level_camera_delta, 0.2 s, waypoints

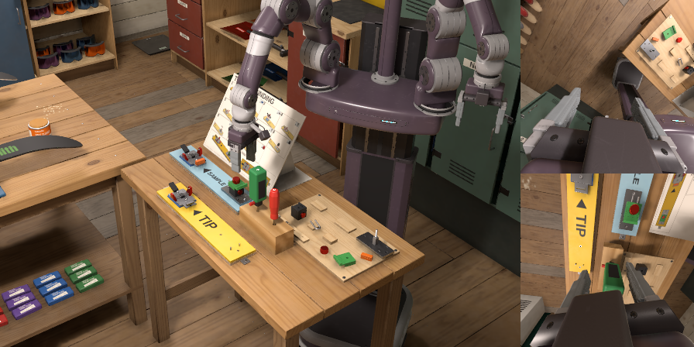R -48 1122 1775, -1 100 0, 57 1 82, 66. L 599 918 1651, 1 100 0, -92 1 39, 94. Base. Camera 1346, 0 55 84, 100 0 0

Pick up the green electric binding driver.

R534485481500529499500 L500500500500500500500 B500500500
